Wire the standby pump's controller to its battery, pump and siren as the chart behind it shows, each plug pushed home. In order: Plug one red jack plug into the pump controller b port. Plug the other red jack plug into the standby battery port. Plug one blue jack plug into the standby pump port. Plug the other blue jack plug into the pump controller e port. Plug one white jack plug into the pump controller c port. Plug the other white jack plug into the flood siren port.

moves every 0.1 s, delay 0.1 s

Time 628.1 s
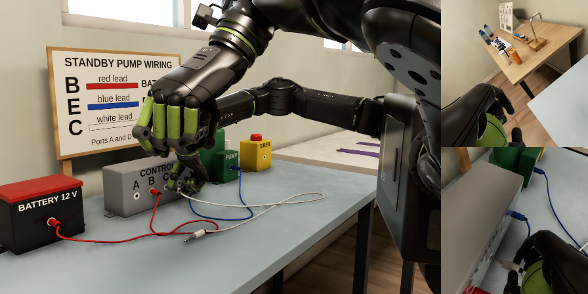C511 R470580486456590500562531573003t518533606i518558608m506544566r490542560l479541553e539515504 L486526358491599511576500565012t517473606i518434608m507457574r490460566l479461559e533492298

R500499502t500506497i502492496m500501499r499500499
R499499503m500501498r499501498l500501499
R498499503t500507497i501491496m500501498r500501497l500501498
R497499504m500500498
R495499505t501508497
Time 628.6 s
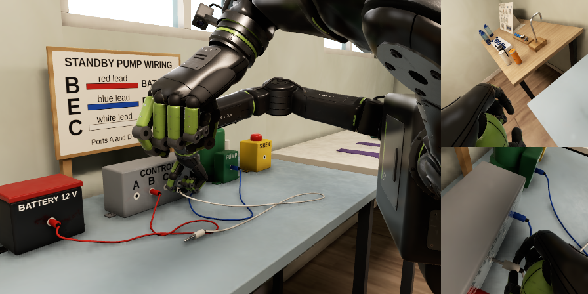C511 R469580487456590500562531573002t517534606i518557608m506545564r490543557l478542552e539516504 L486526358491599511576500565012t517473606i518434608m507457574r490460566l479461559e533492298

R494499506t502510496i502489494m500500499
R493499507t502511495i502488493
R494499507t502513493i503487492
R494499508t503514492i503485491r499501499
R493499509t503516492i503484490l500500499
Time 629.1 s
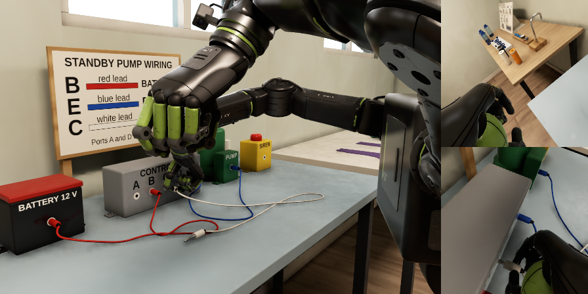C511 R467580488456590499562530573001t516535605i518557607m506545563r490543557l478542551e538516502 L487526358491599511576500565012t517473606i518434608m507457574r490460566l479461559e533492298

R491499510
R491499511t504515492
R492500509
hold
hold
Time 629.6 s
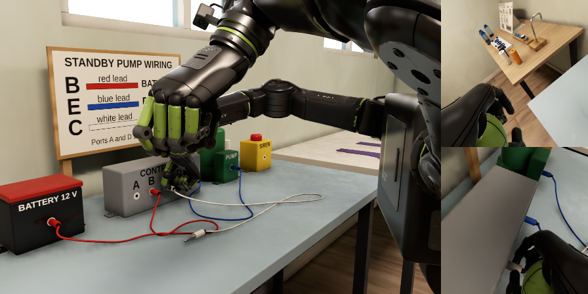C511 R465580490456590500562530573001t516535605i519557607m506545563r489543556l478542551e537517502 L487526358491599511576500565012t517473606i518434608m507457574r490460566l479461559e533492298

hold
hold
R499499504t502508497i501491496
R501499502t500500501i500499500
Rt500498500i500502500
R500500502t500496499i500504499
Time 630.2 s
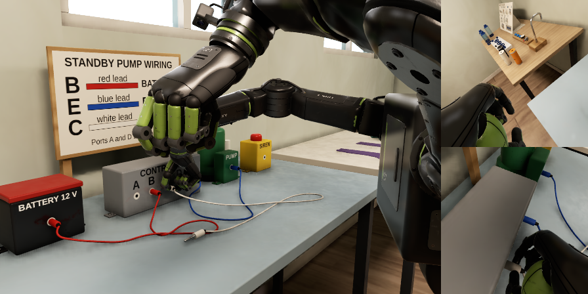C511 R465580490456590500561531573003t515533606i519559608m506545563r489543556l478542551e538516502 L486526358491599511576500565012t517473606i518434608m507457574r490460566l479461559e533492298

Rt500494499i499508499m500499503r500499502l500499501
Rt501493501m500500506r500498506l501498505
Rt502497501i499504500m500500506r500499504l500499504
Rt502500501m500500506r501497504l501498504
R502498499i499500500m500499505r500499504l501499504
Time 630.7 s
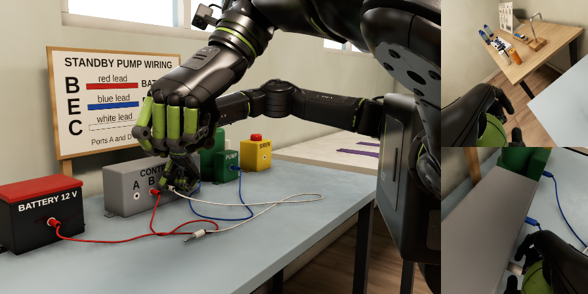C511 R465580490456590500562531573013t517527606i518566607m506544570r490541561l478540555e538517502 L486526358491599511576500565012t517473606i518434608m507457574r490460566l479461559e533492298

Rr500499505l501500504
Rm500500502r500500502
Rr500500502
Rr500500501l500500501
hold
R501498500
R502496500
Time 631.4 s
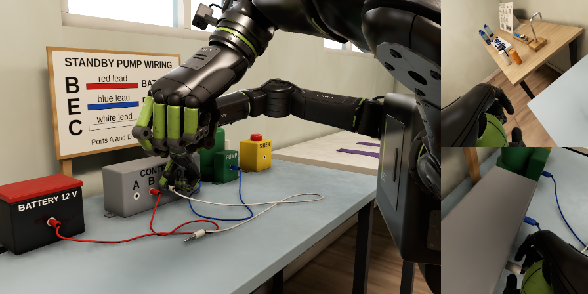C511 R465580490456590500562531573012t517528607i517566607m506544574r490540566l479539560e538516502 L486526358491599511576500565012t517473606i518434608m507457574r490460566l479461559e533492298

R504491499
R507486498
R511481494
R516478489
R521477483500499500500
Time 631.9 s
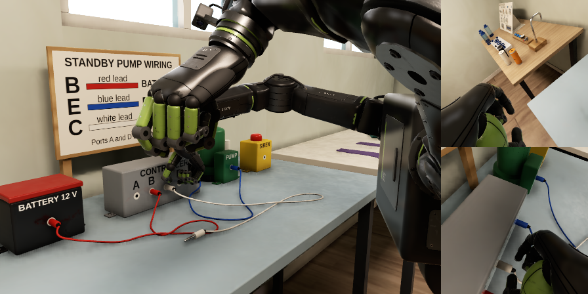C511 R470572487456590500561531573012t517528607i517566607m506544574r490540566l479539560e540512504 L486526358491599511576500565012t517473606i518434608m507457574r490460566l479461559e533492298

R524476477500496500500
R523479474502490499500
R521485473503483498500
R519490472504477497500e504486498
R517493472505473497500
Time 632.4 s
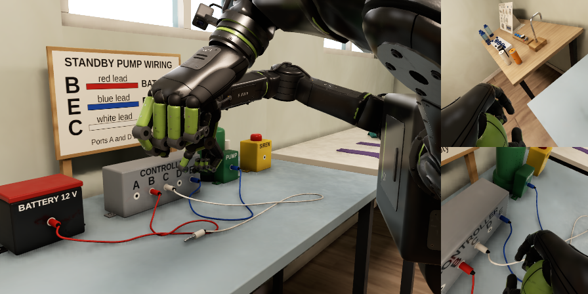C511 R481563473458591493542526587012t517528607i517566607m506544574r490540566l479539560e544504505 L486526358491599511576500565012t517473606i518434608m507457574r490460566l479461559e533492298

R515496471505470497500
R515498471506469498500
R515502472506470499500
R515506472506470499500
R515510472506470500500
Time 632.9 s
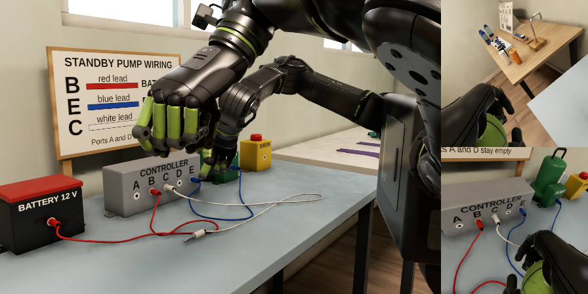C511 R490563456469593482488515598012t517528607i517566607m506544574r490540566l479539560e544501504 L486526358491599511576500565012t517473606i518434608m507457574r490460566l479461559e533492298

R514512473506470501500
R513514475505470501500
R512517479505470502500
R510519484505472503500
R507520490504476502500
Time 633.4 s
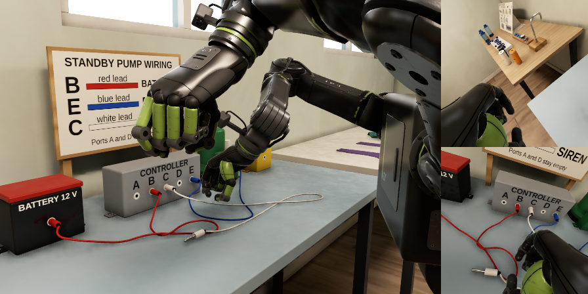C511 R496573443478595477433503574012t517528607i517566607m506544574r490540566l479539560e543504504 L486526358491599511576500565012t517473606i518434608m507457574r490460566l479461559e533492298

R504518496503482502500e502507506
R502513499501489501500
R501507500500495501500
R501503501
hold
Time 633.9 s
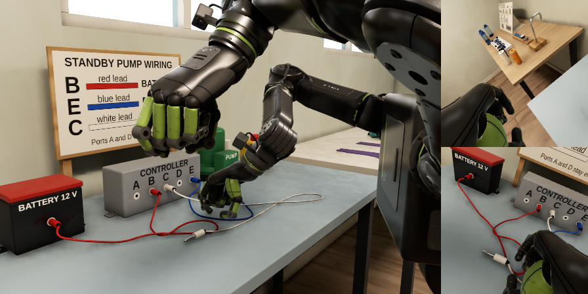C511 R497579442480595476423500564012t517528607i517566607m506544574r490540566l479539560e544507506 L486526358491599511576500565012t517473606i518434608m507457574r490460566l479461559e533492298

hold
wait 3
R500499501
hold
R500499501
R501499501
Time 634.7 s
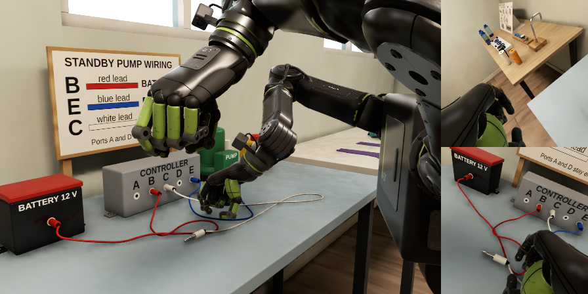C511 R496579442480595476423500564012t517528607i517566607m506544574r490540566l479539560e544507506 L486526358491599511576500565012t517473606i518434608m507457574r490460566l479461559e533492298

hold
R501500501
R497503499
R492508498
R489512497
R487514496
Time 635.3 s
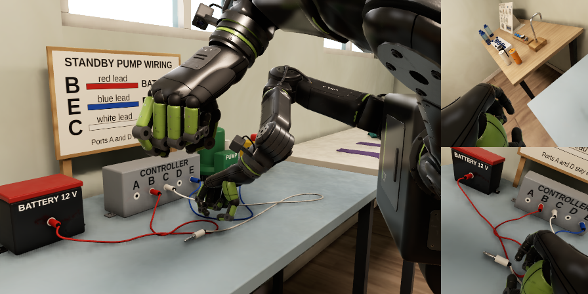C511 R494582441480595476423500564012t517528607i517566607m506544574r490540566l479539560e541509505 L486526358491599511576500565012t517473606i518434608m507457574r490460566l479461559e533492298

R489513498
R494512501500499500500
R497510502
R498509503
R499507502
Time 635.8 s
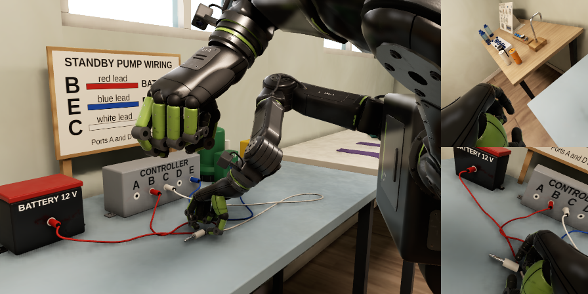C511 R489589441481595476423500564012t517528607i517566607m506544574r490540566l479539560e539514503 L486526358491599511576500565012t517473606i518434608m507457574r490460566l479461559e533492298

R500505502
hold
Ri500501502
Rt500505500i500497502
hold
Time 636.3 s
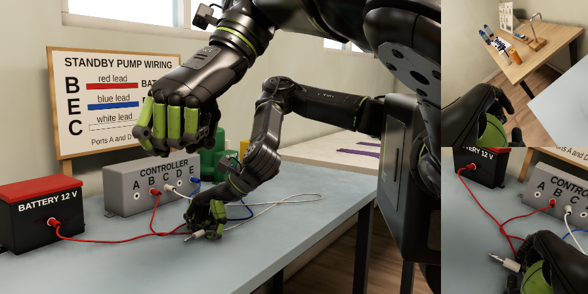C511 R489590441480595476423500564011t517528607i518565606m506544574r490540566l479539560e539514504 L486526358491599511576500565012t517473606i518434608m507457574r490460566l479461559e533492298

Ri500496502
Rt500502500i500501501
Rt500502500
Rt500502500
R502502499t500503500
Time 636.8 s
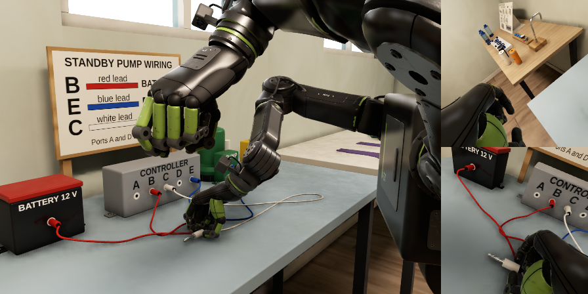C511 R489590442480595476423500564005t517534607i518564607m506544574r490540566l479539560e539514504 L486526358491599511576500565012t517473606i518434608m507457574r490460566l479461559e533492298

hold
Rt500502500
Rt500498499
Rt500500498i500498500m500500499r500500499l500500499
Rt500503497i500496499m500500497r500500497l501500497
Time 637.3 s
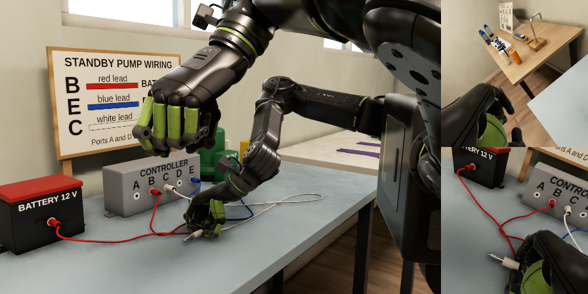C511 R489590442480595476423500564004t518535606i518564607m506544574r490540566l479539560e539514504 L486526358491599511576500565012t517473606i518434608m507457574r490460566l479461559e533492298

Rt501504498i501495499
Rt500498501i500501501m500500502r500500501l500500501
Rt500499501i500500501m500500502
Rt500502500i500497500m500500499r500501499l500500499
Rt500504498i500495499m500500497r500500497
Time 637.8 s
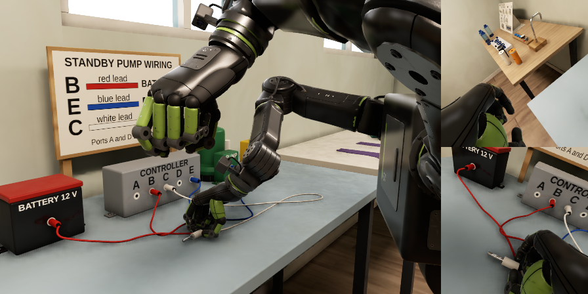C511 R489590442480595476423500564002t518536606i518563606m506544573r490540565l478539559e539515504 L486526358491599511576500565012t517473606i518434608m507457574r490460566l479461559e533492298

Rt500504498m500500497r500500497
Rm500500497r500500497l501501498
Rm500500497r500500497l501501498
Rm500500497l501501498
Rm500500497r500500497l500500498
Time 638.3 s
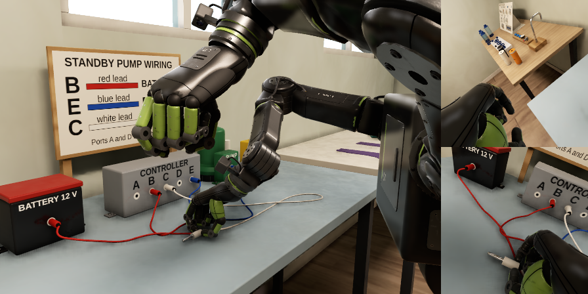C511 R488590442480595476423500564001t518537605i518562606m507544568r490540561l479540555e539515504 L486526358491599511576500565012t517473606i518434608m507457574r490460566l479461559e533492298

R503499500t500503499m500500497l500500498
R503496500m500500497r500501497l500500498
R502492500500501500500l500501498
R503487503i501496499m500501498
R507484509499503500500r499501499
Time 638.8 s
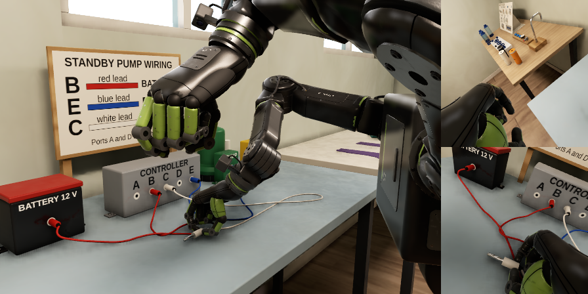C511 R489588441480595476423500564000t518537605i518561606m507544564r490541557l479541552e540513504 L486526358491599511576500565012t517473606i518434608m507457574r490460566l479461559e533492298

R511482516499506499500t501504498l500501499
R516483524498509499500i501495498r500502499
R520484531498511499500e522489521
R524486536498513499500e527490525
R526486539497515499500e531493526
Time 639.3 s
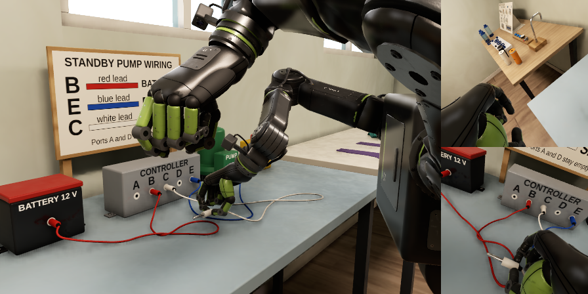C511 R497580454478595477434503575001t518537605i519561607m507545563r490543556l478542551e551507515 L486526358491599511576500565012t517473606i518434608m507457574r490460566l479461559e533492298

R526487540497515498500
R526487540498514498500
R526486539498515498500
R526486539497515498500
R526486539497515498500
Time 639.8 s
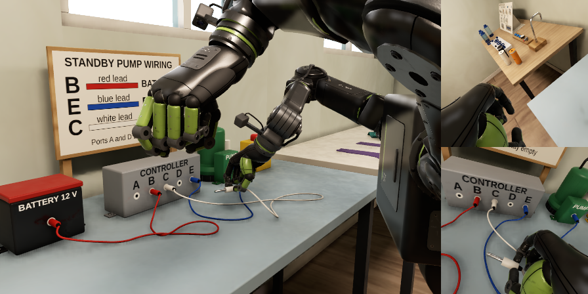C511 R512572477474594478460510591001t518537605i519561607m507545563r490543556l478542551e571507529 L486526358491599511576500565012t517473606i518434608m507457574r490460566l479461559e533493298

R526486539498515498500e543504518
R525487539498514499500e544506514
R525488539498514499500
R526490539498515498500
R526493539497515499500
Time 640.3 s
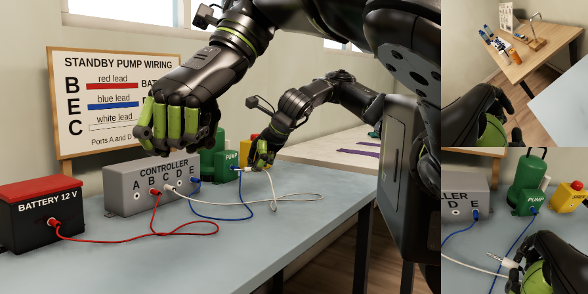C511 R524566497471594481484515598001t518537605i519561607m507545563r490543556l478542551e596513537 L487526358491599511576500565012t517473606i518434608m507457574r490460566l479461559e533493298

R525498539497515500500
R526502540498515500500
R526504540498515500500
R526506539498515500500
R526506539498515501500
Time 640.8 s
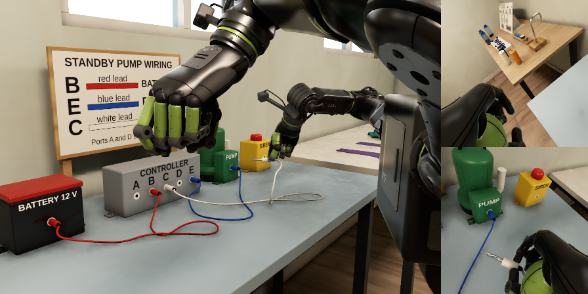C511 R538566519466593485512521597001t518537605i519561607m507545563r490543556l478542551e619529537 L487526358491599511576500565012t517473606i518434608m507457574r490460566l479461559e533493298

R526506539498515501500
R525507539498514501500e529525489
R525507539497514501500e524524488
R525507538497515501500e522516489
R525507539498515500500e520508490
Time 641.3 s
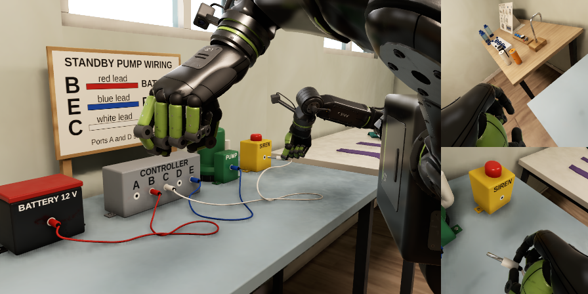C511 R554571543460591490540527588001t518537605i519561607m507545563r490543556l478542551e635541531 L487526359491599511576500565012t517473606i518434608m507457574r490460566l479461559e533493298

R525506538498514500500e515506491
R523506538498514501500e513507492
R518509533498512501500e507505495
R511510528499509500500e503502498
R503510521500506500500
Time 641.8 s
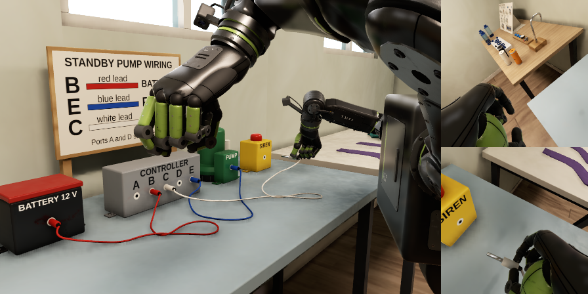C511 R564575561457590495558531576001t518537605i519561607m507545563r490543556l478542551e641544528 L487526359491599511576500565012t517473606i518434608m507457574r490460566l479461559e533492298

R498509514500503500500
R496507507
R496504503
R497502501
hold
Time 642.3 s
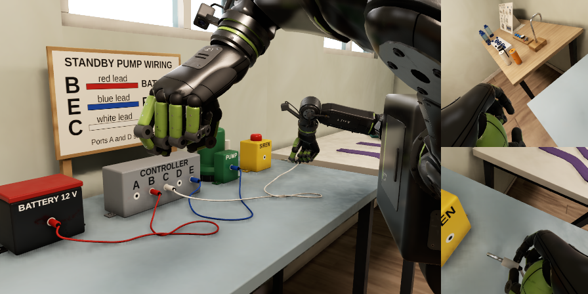C511 R563579567457590497561531573001t518537605i519561607m507545563r490543556l478542551e640543529 L487526359491599511576500565012t517473606i518434608m507457574r490460566l479461559e533492298

hold
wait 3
R499499498
R498499498
hold
hold
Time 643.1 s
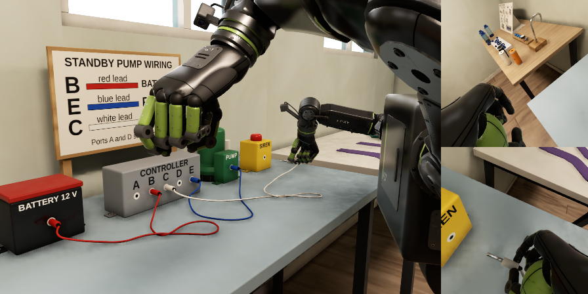C511 R563580567457590497561531573001t518537605i519561607m507545563r490543556l478542551e640543529 L487526359491599511576500565012t517473606i518434608m507457574r490460566l479461559e533492298

R500499499
hold
R496498503
R490498507
R486499510
R484499512
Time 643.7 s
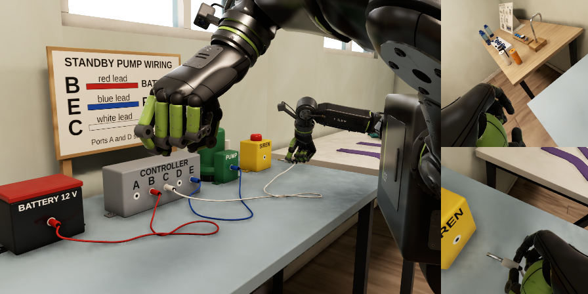C511 R559579570457590497561531573001t518537605i519561607m507545563r490543556l478542551e636540531 L487526359491599511576500565012t517473606i518434608m507457574r490460566l479461559e533492298

R485499512
R486498511
R488498509
R491498506
R493499505
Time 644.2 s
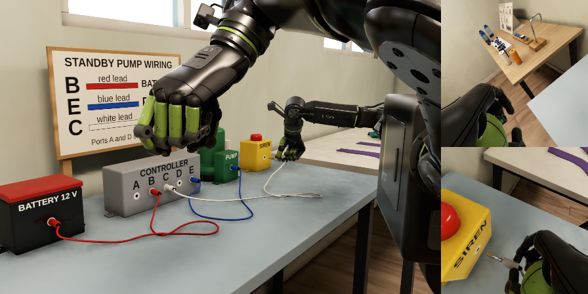C511 R552579576457590497561531573001t518537605i519561607m507545563r490543556l478542551e629535534 L487526359491599511576500565012t517473606i518434608m507457574r490460566l479461559e533492298

R494499505
R494499504
R494499503
R495498503
R496498502
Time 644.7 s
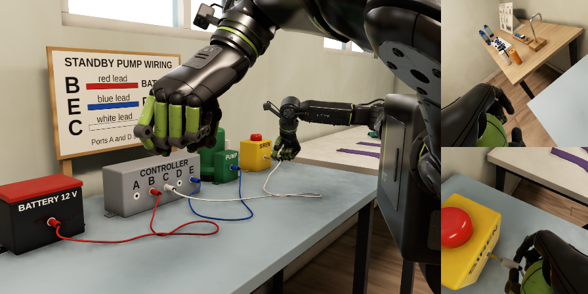C511 R549579578457590497561531573001t518537605i519561607m507545563r490543556l478542551e626533536 L487526359491599511576500565012t517473606i518434608m507457574r490460566l479461559e533492298

hold
hold
hold
R499499499t500506497i501494497
R497499499t500512494i501489495m500500501r499500501l500499501
R496498500t501515492i502486493
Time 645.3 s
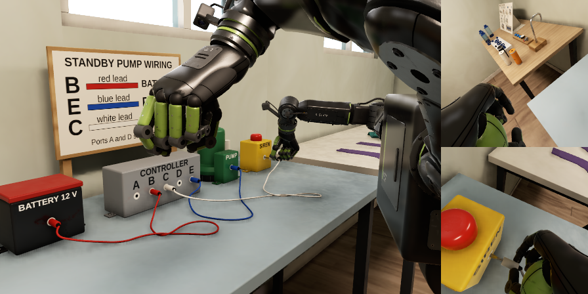C511 R548580579457590497561531573000t518537605i518560607m507545563r490543556l478542551e625533536 L487526359491599511576500565012t517473606i518434608m507457574r490460566l479461559e533492298

R495498501i503486492
R495498502t502515491m500500499r500500499l501500500
R494498503i503485491
R492499504
R491499504
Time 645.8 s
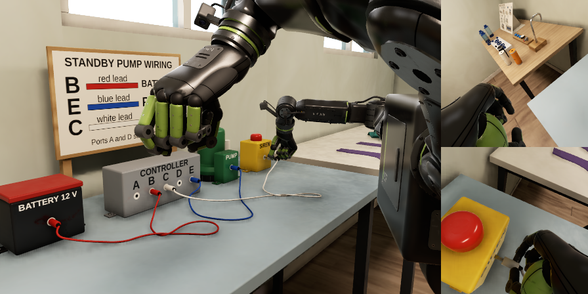C511 R546580580458591497561531573000t517538605i519561607m507545563r490543556l478541551e622531537 L487526359491599511576500565012t517473606i518434608m507457574r490460566l479461559e533492298

R492498504
R491498505
R489499506
R488498506
R488499506
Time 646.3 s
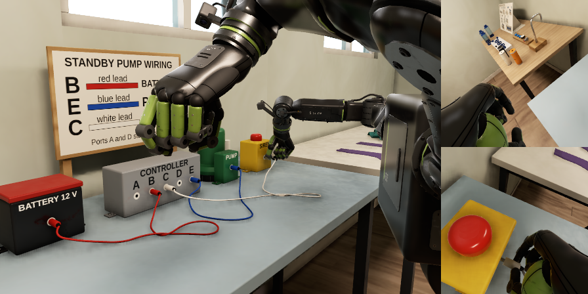C511 R543579582458591497561531573000t516538605i518561607m507545563r490543556l478541551e619529537 L487526358491599511576500565012t517473606i518434608m507457574r490460566l479461559e533492298

R490499505
hold
hold
hold
R497499502t503511494i502488494
R500499501t501504498i501496498
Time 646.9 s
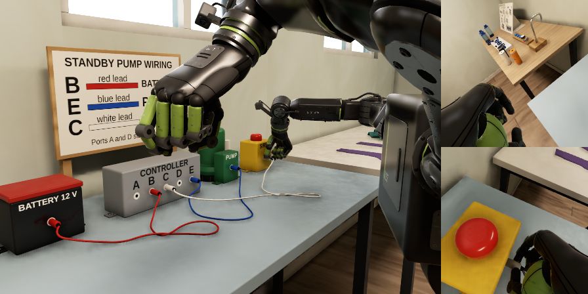C511 R543579583457590497561531573000t516538605i518561607m507545563r490543556l478541551e619529538 L487526358491599511576500565012t517473606i518434608m507457574r490460566l479461559e533492298

R500499501t500499500i500501500
Rt500497500i500503500
Rt500495501i500505500
hold
Rt500496501i500501500m500500502r500499501l500499501
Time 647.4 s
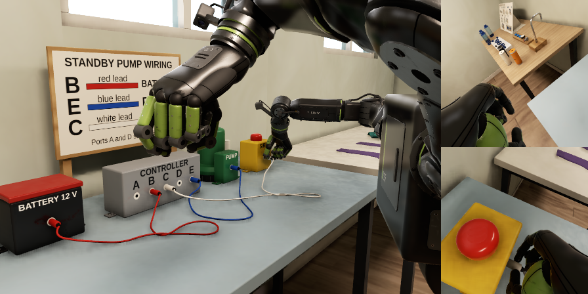C511 R543580583457590497561531573007t516533605i518566607m507545563r490543556l478541551e619529538 L487526359491599511576500565012t517473606i518434608m507457574r490460566l479461559e533492298

Rt501496501i499500500m500499506r500499502l500499504
R501498499m500498507r500498506l500499503
R502498499t501497500m500499507r500499504l501499506
Rt501498500i500500501m500500505l501499504
Rm500501504r500500502l501499504
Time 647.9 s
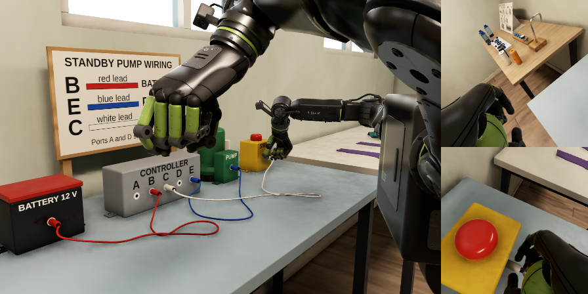C511 R544579583457590497561531573010t517529606i517566607m507543571r490541561l478539557e620530537 L487526359491599511576500565012t517473606i518434608m507457574r490460566l479461559e533492298

Rr500500502l500500502
Rr500500502
R501498499r500500502
R501495499r500500502
R503491498
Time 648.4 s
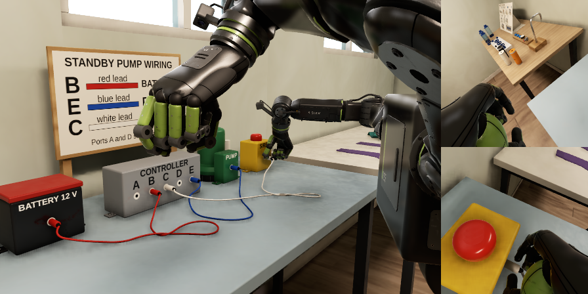C511 R544579583457590497561531573012t517528606i517566608m507544574r490541565l478539560e620530537 L487526359491599511576500565012t517473606i518434608m507457574r490460566l479461559e533492298

R505487496
R509482493r500499501
R514478488
R520475482t499490501i499512500e516513494
R524473477502500499500t497484509i497519510e517516494
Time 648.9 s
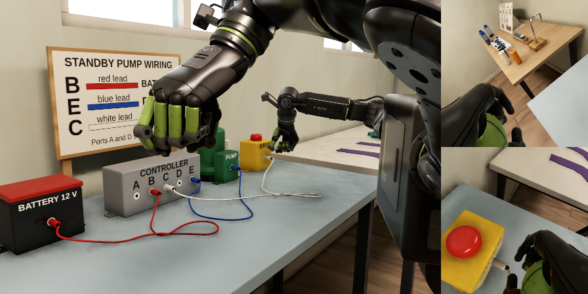C511 R550569578457590497561531573016t517526607i517569608m507544574r490540566l478539560e626533536 L487526359491599511576500565012t517473606i518434608m507457574r490460566l479461559e533492298

R527471473504500497500t497486510i498516510e515515494
R530469471505501495500t497490507i499508506
R527472474506501494500t499495503e513502495
R519480481505500495500t500497501e512490496
R513486486504500495500t501498500e513482497
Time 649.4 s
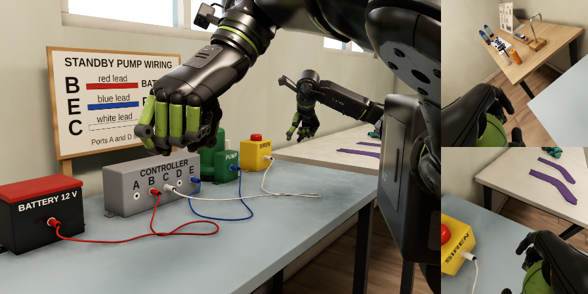C511 R565555566464593506563519575040t514509617i515585618m507544574r490540566l478539560e634536533 L487526359491599511576500565012t517473606i518434608m507457574r490460566l479461559e533492298

R511488488503500496500t501499500e513479496 Le500501500
R511488488503500496500e512479495 Le500501499
R512486487504500496500e513478494 Le500500499
R515483484505499496500e516474490
R519480481506499495500e518470487
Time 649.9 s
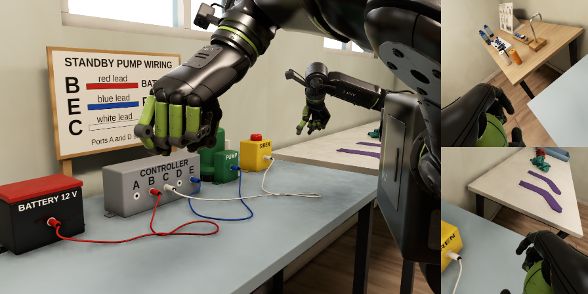C511 R572548559471595514564509577041t515508617i515585618m507544574r490540566l478539560e642524529 L487526359491599511576500565012t517473606i518434608m507457574r490460566l479461559e533493298

R517481483506500495500e514473488
R511486488504500496500e509480491
R505493494e505490495
hold
R500499500
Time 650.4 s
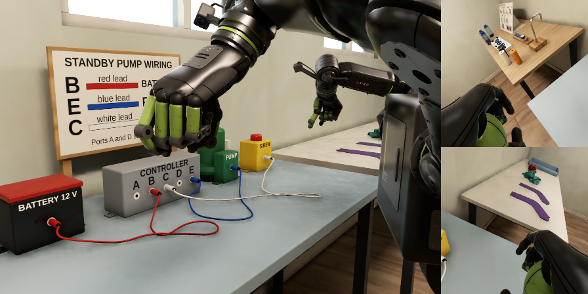C511 R578542554476595520564500577041t515508617i515585618m507544574r490540566l478539560e647515525 L487526358491599511576500565012t517473606i518434608m507457574r490460566l479461559e533492298

hold
hold
hold
R498500499
R497500500
hold
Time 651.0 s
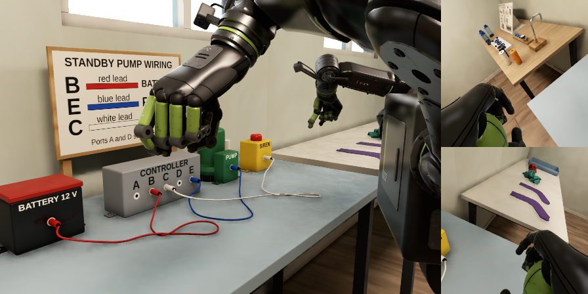C511 R578542554476595519564500577041t515508617i515585618m507544574r490540566l478539560e646515525 L487526358491599511576500565012t517473606i518434608m507457574r490460566l479461559e533492298

hold
hold
hold
hold
hold
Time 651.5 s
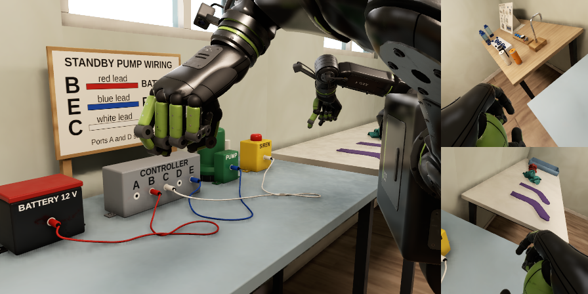C511 R578542554476595519564500577041t515508617i515585618m507544574r490540566l478539560e646515525 L487526358491599511576500565012t517473606i518434608m507457574r490460566l479461559e533492298

hold
hold
hold
hold
hold
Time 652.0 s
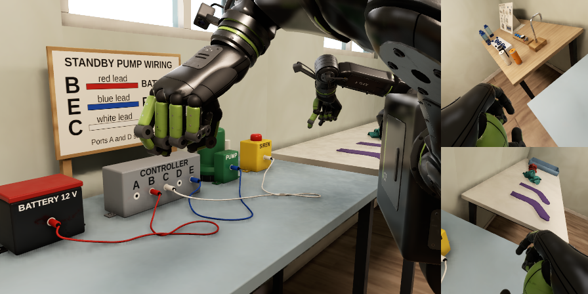C511 R578542554476595519564500577041t515508617i515585618m507544574r490540566l478539560e646515525 L487526358491599511576500565012t517473606i518434608m507457574r490460566l479461559e533492298

done
